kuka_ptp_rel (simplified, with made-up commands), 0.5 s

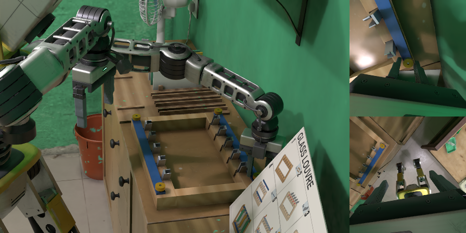R joints 125 21 -83 111 128 -95 94, 278 -25 326, 0 0 -100, 0 -100 0, 110. L joints 89 23 -102 40 -81 81 107, 610 261 71, 0 0 -100, 100 2 0, 34. Torso joints 379. Base. Camera 829 -972 941, -31 81 -50, 92 38 5

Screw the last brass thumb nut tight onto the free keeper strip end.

L: PTP_REL {A1 0.31, A2 -0.10, A3 -0.96, A4 0.11, A5 0.62, A6 -0.22, A7 51.90}
